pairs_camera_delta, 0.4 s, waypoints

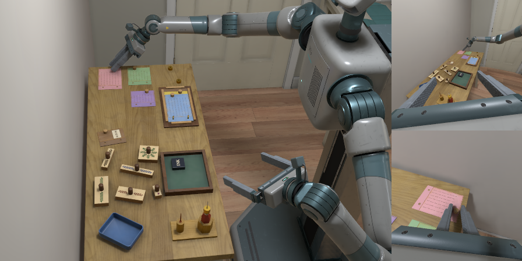R -360 -282 2148, -70 64 32, -30 -67 68, 26. L 140 105 1340, -57 -24 78, 79 -43 44, 128. Base. Camera 1319, 6 -72 -69

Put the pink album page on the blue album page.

R: position x=+0 y=+0 z=+1 rotation rx=+0.2 ry=+0.3 rz=+0.2 grip=-10 | L: position x=+0 y=+0 z=+0 | base forward=+0 left=+0 turn_left=+0.0
